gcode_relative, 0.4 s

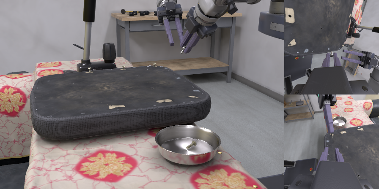R 628 46 204, 5 73 -69, 97 -19 -13, 22. L 636 141 203, 5 -72 -69, 30 -65 70, 12. Camera 1019 1029 378, -25 -91 -32, -96 27 -1

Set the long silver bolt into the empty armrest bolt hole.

T1 G91 G1 X-7.8 Y-19.1 Z-22.1 A-8.1 B3.6 C-13.5 S22.4
T2 G91 G1 X0.9 Y14.9 Z-28.0 A10.5 B7.3 C9.6 S9.1
